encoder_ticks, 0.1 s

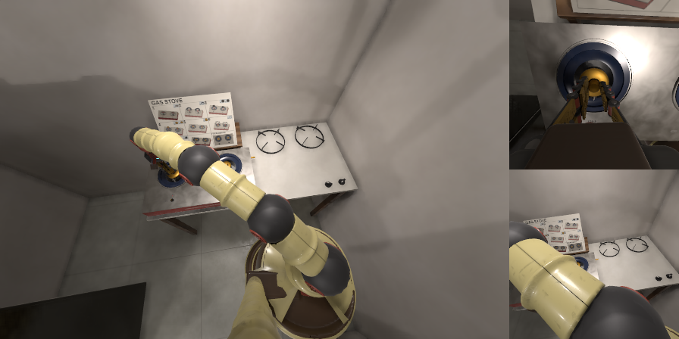R joints -56 57 15 45 0 63 41, 482 671 131, 0 0 -100, 26 -97 0, 23. Torso joints 243. Base. Camera 43 203 955, 48 1 -88, 3 -100 1
1409,2694,2224,2556,2044,2761,2520,23,243,0,0,2048

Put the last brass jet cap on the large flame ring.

1409,2697,2228,2558,2044,2752,2520,0,243,0,0,2048
